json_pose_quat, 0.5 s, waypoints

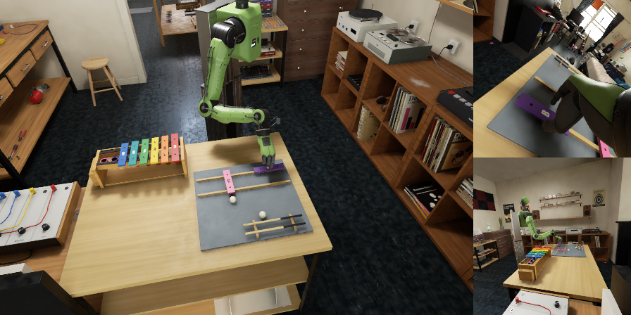R 453 -370 55, 1 -2 -100, 73 -68 2, 23, tips 15 21 124, 15 73 126, 7 43 74, -10 40 66. Base. Camera 929 -1216 981, -45 58 -68, 81 59 -3
{"arm": {"position": [0.453, -0.370, 0.055], "rotation": [0.012, 0.917, 0.399, 0.000], "gripper": 0.023, "thumb": [0.015, 0.021, 0.124], "index": [0.015, 0.073, 0.126], "middle": [0.007, 0.043, 0.074], "ring": [-0.010, 0.040, 0.066]}, "base": [0.000, 0.000, 0.000]}

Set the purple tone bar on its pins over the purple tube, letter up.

{"arm": {"position": [0.455, -0.372, 0.033], "rotation": [0.003, 0.917, 0.399, 0.000], "middle": [0.007, 0.043, 0.073]}}
